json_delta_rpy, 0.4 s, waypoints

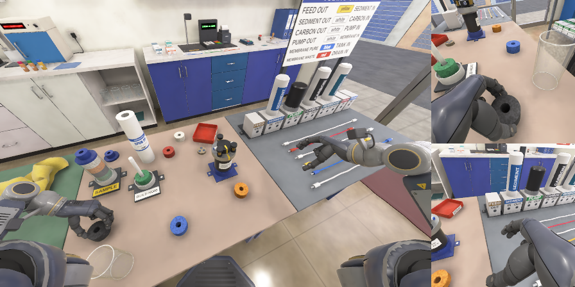R 439 -315 1092, 12 52 -85, 98 -22 1, 84, tips 15 -3 124, 23 96 125, 6 97 125, -10 40 66, -22 39 59. L 251 427 905, -43 -23 -87, -48 88 0, 54, tips 15 -11 125, 24 -80 126, 6 -80 126, -10 -40 64, -21 -39 58. Base. Head 0 46. Camera 113 1 1493, 70 0 -72, 0 -100 0

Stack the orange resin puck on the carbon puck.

{"right": {"position": {"x": -13.3, "y": 82.8, "z": -58.1}, "rotation": {"roll": -1.0, "pitch": 0.2, "yaw": 10.6}, "thumb": {"thumb_x": 0.0, "thumb_y": 0.1, "thumb_z": 0.4}, "index": {"index_x": 0.2, "index_y": 0.1, "index_z": 0.0}, "middle": {"middle_x": 0.0, "middle_y": 0.4, "middle_z": 0.0}, "ring": {"ring_x": 0.0, "ring_y": 0.1, "ring_z": 0.0}, "little": {"little_x": 0.2, "little_y": 0.0, "little_z": -0.2}}, "left": {"position": {"x": 48.2, "y": -11.2, "z": 63.1}, "rotation": {"roll": 0.1, "pitch": 0.1, "yaw": 8.4}, "grip": 0.40, "thumb": {"thumb_x": 2.0, "thumb_y": -24.0, "thumb_z": -4.0}, "index": {"index_x": -1.0, "index_y": 14.0, "index_z": -2.1}, "middle": {"middle_x": 0.0, "middle_y": 14.0, "middle_z": -3.0}, "ring": {"ring_x": 0.1, "ring_y": 0.1, "ring_z": -4.7}, "little": {"little_x": 1.2, "little_y": -1.0, "little_z": -3.7}}, "base": {"forward": 0.0, "left": -0.1, "turn_left": 0.0}}
